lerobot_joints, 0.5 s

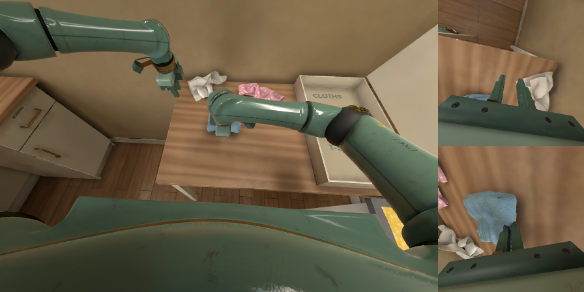R joints 69 12 -86 99 78 -110 31, 462 4 47, 34 0 -94, -94 0 -34, 4. L joints 104 32 -115 85 110 -74 -15, 579 196 111, 17 0 -98, 98 0 17, 26. Torso joints 317. Base. Head 3 64. Camera 137 4 531, 44 3 -90, 6 -100 0
{"right_j1.pos": 69.3, "right_j2.pos": 12.5, "right_j3.pos": -86.3, "right_j4.pos": 99.3, "right_j5.pos": 77.6, "right_j6.pos": -109.6, "right_j7.pos": 30.7, "right_grip.pos": 4, "left_j1.pos": 104.3, "left_j2.pos": 32.1, "left_j3.pos": -114.8, "left_j4.pos": 84.9, "left_j5.pos": 109.8, "left_j6.pos": -74.4, "left_j7.pos": -15.4, "left_grip.pos": 23, "t1.pos": 316.5, "forward.pos": 0.0, "left.pos": 0.0, "turn_left.pos": 0.0, "pan.pos": 3.3, "tilt.pos": 63.6}

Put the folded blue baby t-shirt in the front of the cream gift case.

{"right_j1.pos": 74.9, "right_j2.pos": 11.7, "right_j3.pos": -82.6, "right_j4.pos": 96.7, "right_j5.pos": 88.7, "right_j6.pos": -113.4, "right_j7.pos": 28.8, "right_grip.pos": 0, "left_j1.pos": 104.2, "left_j2.pos": 32.1, "left_j3.pos": -114.8, "left_j4.pos": 84.9, "left_j5.pos": 109.8, "left_j6.pos": -74.4, "left_j7.pos": -15.4, "left_grip.pos": 23, "t1.pos": 316.6, "forward.pos": -0.1, "left.pos": 0.0, "turn_left.pos": 0.0, "pan.pos": 3.3, "tilt.pos": 63.6}
